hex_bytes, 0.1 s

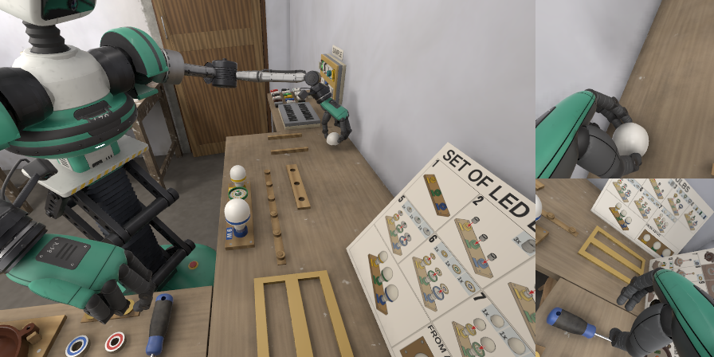R -224 342 201, 1 100 0, 100 -1 -1, 32, tips 15 23 124, 24 71 125, 6 70 125, -10 40 66, -22 39 59. L 220 453 875, 0 100 0, -80 0 60, 39, tips 15 -19 124, 23 -73 125, 6 -74 125, -10 -40 61, -21 -39 55. Base. Camera 1297, -3 58 81, 100 6 0

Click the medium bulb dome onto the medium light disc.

800800800800800800AA28008008008008008008008008008008008008008008008D080C7568027FF82ABE7800800800800800800800800800800800800800800800800800800
